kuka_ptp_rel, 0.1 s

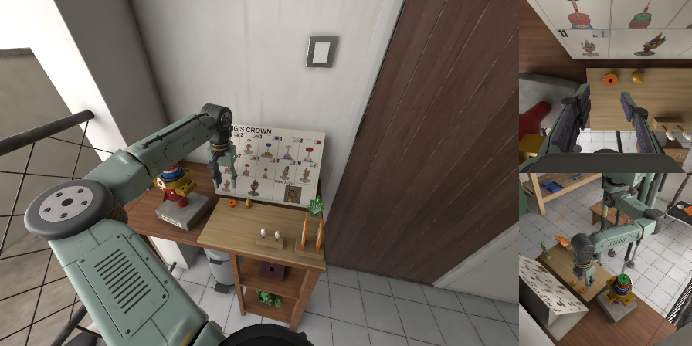R joints -65 104 85 90 -104 -95 -19, 741 173 127, 0 0 -100, -13 -99 0, 49. Torso joints 606. Camera 242 7 568, 79 7 -61, 8 -100 0

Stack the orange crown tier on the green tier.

PTP_REL {A1 -0.03, A2 -0.92, A3 1.08, A4 1.02, A5 0.95, A6 1.22, A7 -0.71}
